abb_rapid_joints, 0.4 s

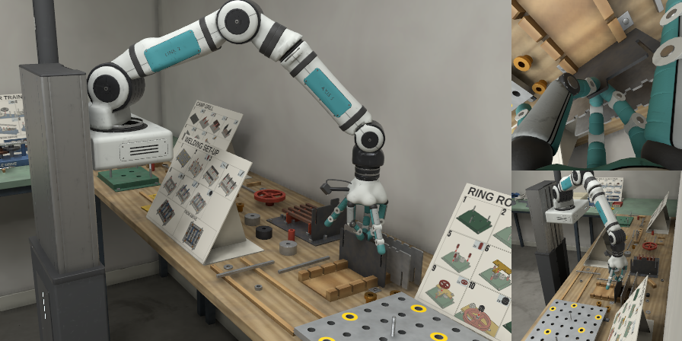R joints 41 57 78 0 44 -41, 539 -410 116, 0 0 -100, 100 0 0, 0, tips 0 -7 145, 100 -32 140, 6 7 147, -5 7 147, -100 -32 140. Torso joints 865. Base. Camera -383 -1405 654, 50 82 -27, 85 -52 1
MoveAbsJ [40.7,57.1,78.5,0.4,44.3,-40.8], vmax, fine, tool0;
g_MoveTo 0.0;
Set_thumb [0.0,-6.7,144.9];
Set_index [100.2,-32.5,139.8];
Set_middle [5.5,6.6,146.8];
Set_ring [-5.3,6.6,147.0];
Set_little [-99.5,-32.4,140.3];
Set_torso [864.8];
Set_base [0.0,0.0,0.0];

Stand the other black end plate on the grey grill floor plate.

MoveAbsJ [40.7,56.5,78.6,0.4,44.8,-40.8], vmax, fine, tool0;
g_MoveTo 30.1;
Set_thumb [0.0,23.1,120.0];
Set_index [100.0,-32.5,140.3];
Set_middle [-13.5,-18.6,121.9];
Set_ring [13.2,-17.8,121.8];
Set_little [-101.2,-32.3,139.6];
Set_base [0.0,0.2,0.0];
